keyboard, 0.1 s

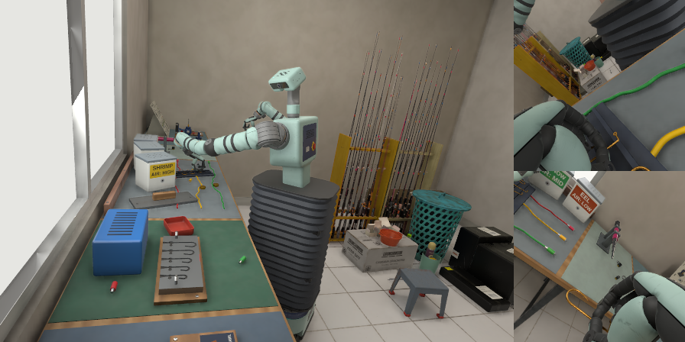R -19 355 2103, 1 100 0, -100 1 2, 0, tips 15 33 90, 16 44 92, 5 38 54. L -269 548 1697, 6 99 -13, -90 0 -43, 0, tips 15 -32 90, 16 -42 92, 6 -37 61. Base. Camera 569, 3 29 96, 99 -12 0

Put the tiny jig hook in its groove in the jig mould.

L> r1 thumb 0 -1 0 middle 0 0 -1
